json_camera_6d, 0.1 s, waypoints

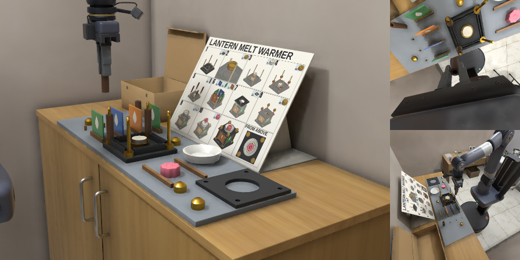R -223 -148 1201, -1 96 29, 47 26 -84, 18. Base. Camera 414, 1 -96 -29
{"arm": {"position": [-0.223, -0.148, 1.201], "rotation": [0.881, -0.132, 0.454, 0.472, 0.264, -0.841], "gripper": 0.018}, "base": [0.000, 0.000, 0.000]}

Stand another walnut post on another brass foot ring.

{"arm": {"position": [-0.163, -0.129, 1.109], "rotation": [0.882, -0.134, 0.453, 0.472, 0.259, -0.843], "gripper": 0.010}, "base": [0.000, 0.000, 0.000]}
